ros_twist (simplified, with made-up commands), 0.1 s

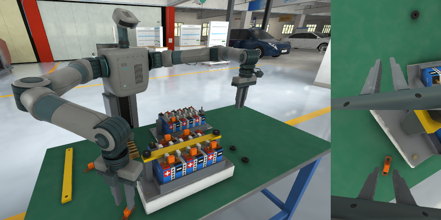R 715 -399 63, 0 0 -100, 88 47 0, 34. L 701 328 177, -1 0 -100, -28 -96 0, 21. Base. Camera 1059 -518 538, -69 59 -42, 65 76 -2

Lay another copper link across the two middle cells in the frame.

right_twist: {linear: {x: 0.002, y: 0.002, z: -0.045}, angular: {x: 0.02, y: -0.03, z: -0.22}}
right_gripper: {position: 0.034}
left_twist: {linear: {x: 0.000, y: 0.000, z: 0.000}, angular: {x: 0.00, y: 0.00, z: 0.00}}
left_gripper: {position: 0.022}
cmd_vel: {linear: {x: 0.000, y: 0.000}, angular: {z: 0.00}}
